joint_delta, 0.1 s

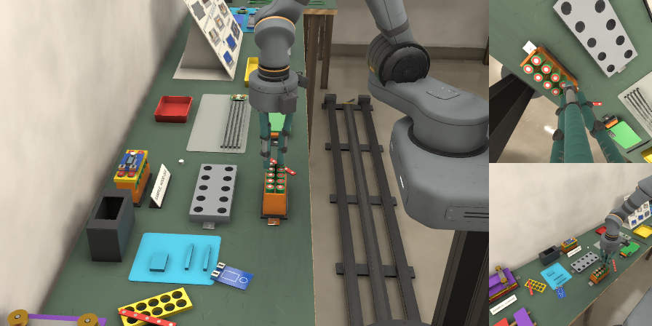R joints 53 -66 16 134 -9 35 -86, 405 -70 84, -1 0 -100, 100 -1 -1, 24. Torso joints 721. Base. Camera 388 1011 762, 6 -84 -54, -100 -7 0

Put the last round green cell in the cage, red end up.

R498502489497496516496508 B500500500
